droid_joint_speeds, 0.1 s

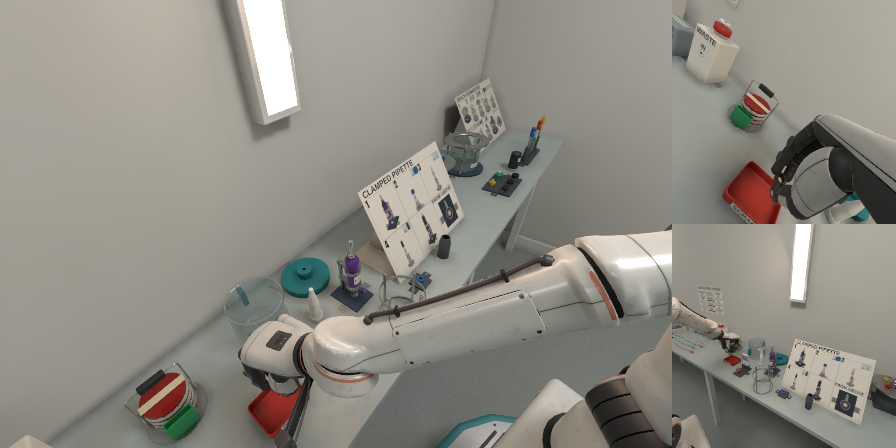R joints -50 4 116 -58 30 59, 494 424 99, 15 6 -99, 91 38 16, 11, tips 21 48 176, 34 80 178, 9 81 178, -14 61 79, -31 59 72. Torso joints 345. Base. Camera 159 446 702, 68 -42 -60, -57 -81 -9

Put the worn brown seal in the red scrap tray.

[-0.04, 0.06, 0.01, -0.14, -0.01, 0.19, 1.00, 0.000, 0.000, 0.000, 0.000, 0.000, 0.000, 0.000, 0.000, 0.000, 0.000, 0.000, 0.000, 0.000, 0.000, 0.000, 0.000, 0.000, 0.000, 0.00]
